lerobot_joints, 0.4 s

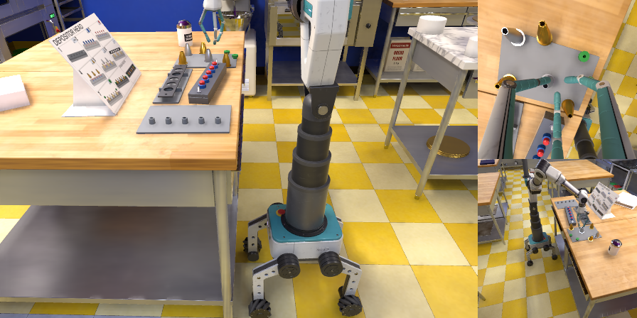R joints -1 132 -39 97 -48 50 -2, 368 -625 1001, 3 -10 -99, -95 31 -6, 34, tips 0 -23 200, 20 12 199, -20 11 199. Torso joints 360. Base. Camera 305 1041 1438, -2 -83 -56, -100 4 -2
{"j1.pos": -1.1, "j2.pos": 132.4, "j3.pos": -39.3, "j4.pos": 96.9, "j5.pos": -48.4, "j6.pos": 50.0, "j7.pos": -1.8, "grip.pos": 19, "thumb_x.pos": 0.0, "thumb_y.pos": -23.2, "thumb_z.pos": 199.6, "index_x.pos": 20.3, "index_y.pos": 12.0, "index_z.pos": 199.5, "middle_x.pos": -20.0, "middle_y.pos": 11.3, "middle_z.pos": 199.2, "t1.pos": 360.4, "forward.pos": 0.0, "left.pos": 0.0, "turn_left.pos": 0.0}

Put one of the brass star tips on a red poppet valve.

{"j1.pos": -1.1, "j2.pos": 132.9, "j3.pos": -39.2, "j4.pos": 97.5, "j5.pos": -48.5, "j6.pos": 49.8, "j7.pos": -1.3, "grip.pos": 19, "thumb_x.pos": 0.0, "thumb_y.pos": -23.4, "thumb_z.pos": 199.7, "index_x.pos": 20.4, "index_y.pos": 11.9, "index_z.pos": 199.4, "middle_x.pos": -19.3, "middle_y.pos": 11.1, "middle_z.pos": 199.1, "t1.pos": 360.4, "forward.pos": -1.6, "left.pos": -20.4, "turn_left.pos": 0.0}
